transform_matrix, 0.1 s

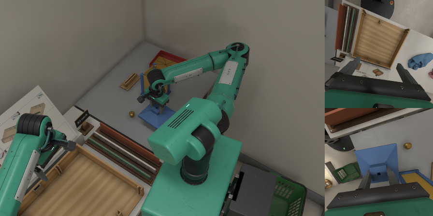R 366 -418 143, 0 0 -100, 97 -26 0, 43. L 488 108 414, 0 0 -100, 0 100 0, 110. Base. Camera -16 390 1316, 24 -56 -79, -91 -41 1
right matrix: 0.261 0.965 0.001 0.366 0.965 -0.261 -0.003 -0.418 -0.003 0.002 -1.000 0.143; gripper: 0.043
left matrix: -1.000 -0.001 -0.002 0.488 -0.001 1.000 0.001 0.108 0.002 0.001 -1.000 0.414; gripper: 0.110
base: 0.000 0.000 0.000

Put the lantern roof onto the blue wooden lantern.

right matrix: 0.261 0.965 -0.001 0.371 0.965 -0.261 -0.006 -0.429 -0.006 0.000 -1.000 0.192; gripper: 0.033
left matrix: -1.000 -0.001 -0.001 0.489 -0.001 1.000 0.000 0.108 0.001 0.000 -1.000 0.414
